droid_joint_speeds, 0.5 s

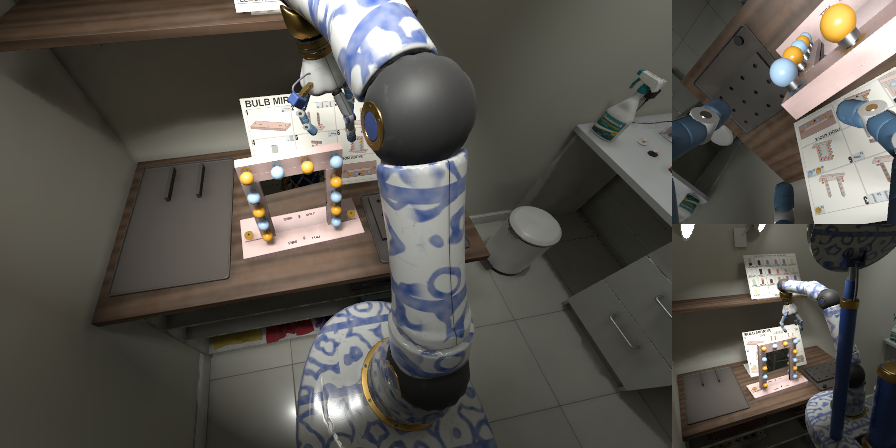R joints -10 23 4 71 -14 92 -8, 529 47 370, -4 -23 -97, 93 35 -12, 91, tips 0 -53 147, 46 26 147, -46 27 147. Torso joints 583. Base. Head -10 55. Camera 11 139 756, 56 -10 -82, -17 -99 0

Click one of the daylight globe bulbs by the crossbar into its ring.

[0.12, -0.14, -0.08, 0.30, 0.36, -0.30, 0.54, 0.36, 0.000, 0.000, 0.000, 0.000, 0.000, 0.000, 0.000, 0.000, 0.000, 0.000, 0.000, 0.000, 0.000, 0.00, 0.00]
